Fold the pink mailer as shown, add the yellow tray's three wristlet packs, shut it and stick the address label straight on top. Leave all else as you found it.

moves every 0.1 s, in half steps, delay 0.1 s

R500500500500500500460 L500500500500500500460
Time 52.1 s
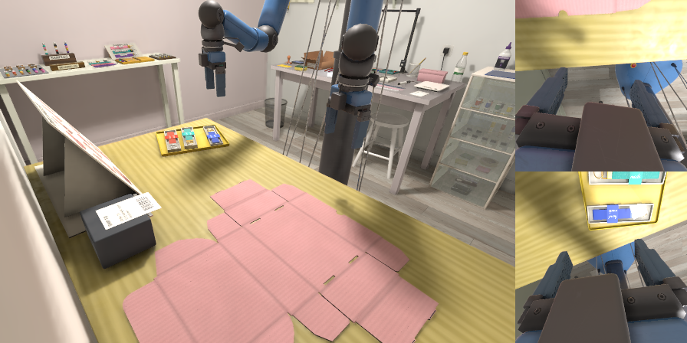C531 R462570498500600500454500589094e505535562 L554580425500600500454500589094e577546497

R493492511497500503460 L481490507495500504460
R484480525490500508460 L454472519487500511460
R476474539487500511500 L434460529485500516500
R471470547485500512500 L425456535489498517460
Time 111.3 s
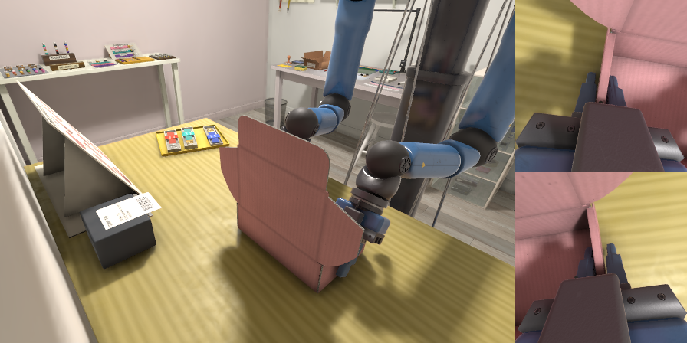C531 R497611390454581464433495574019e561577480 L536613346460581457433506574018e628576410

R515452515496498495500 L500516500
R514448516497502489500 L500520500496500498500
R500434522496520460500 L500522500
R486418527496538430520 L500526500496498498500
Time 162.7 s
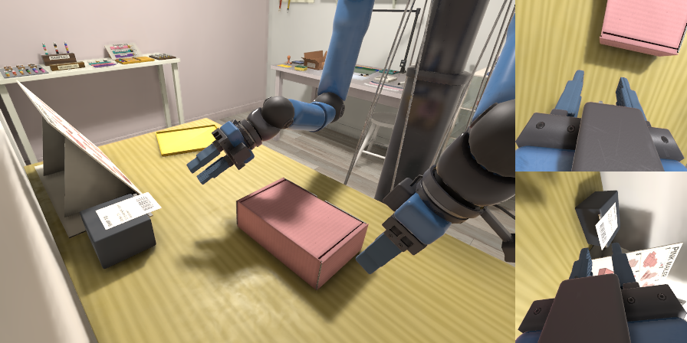C531 R464585387422549461461413470032e554574474 L542583329469592523572507569050e608557374

R421552504483508529500 L500500500
R453540500488504519500
R485518499
hold
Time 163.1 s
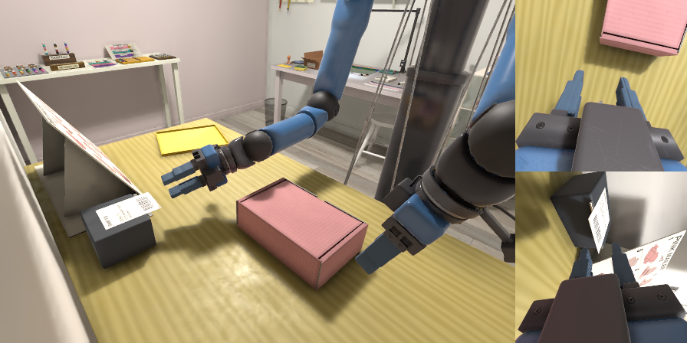C531 R447595388412528461478404482032e550573472 L542584329469592523572507569050e608557374

hold
hold
hold
R500500500
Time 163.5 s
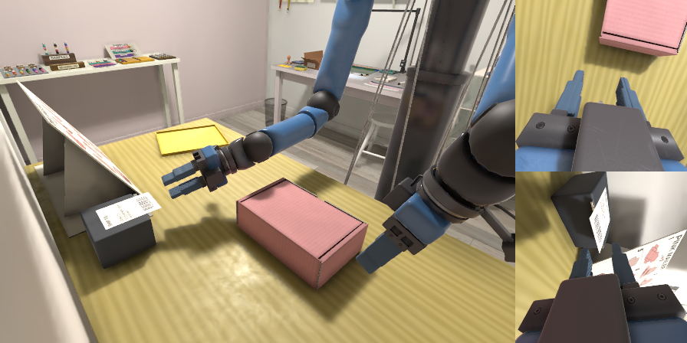C531 R447595388412527461478404482032e550573472 L542583329469592523572507569050e608557374

hold
R501498503
hold
hold
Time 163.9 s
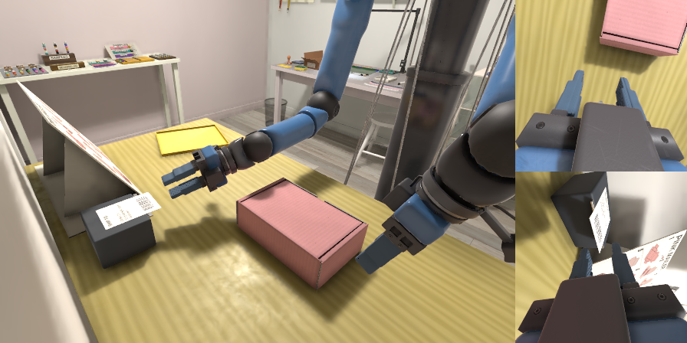C531 R447595388412527461478404482032e550573473 L542583329469592523572507569050e608557374

R487504482
R473508466
R464508466
R464512474500500500468
